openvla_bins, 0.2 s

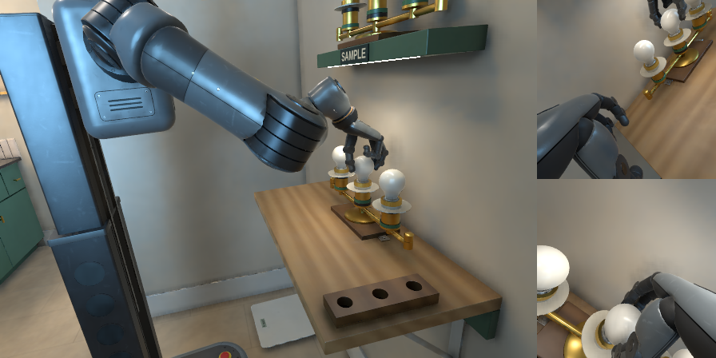R 257 -38 814, 8 94 33, 98 -13 16, 49, tips 12 14 123, 27 80 125, 6 79 124, -13 41 62. L 49 -116 1102, 9 94 32, -99 3 16, 38, tips 17 -9 115, 27 -83 116, 6 -44 75, -13 -40 67. Base. Camera 421, -9 -94 -33

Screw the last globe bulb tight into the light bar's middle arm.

128 128 128 132 177 143 91 130 129 127 128 128 128 128 128 128 128 128 127 128 128 128 128 128 128 100 128 128 128 128 128 128 128 128 128 128 128 128 128 128 128
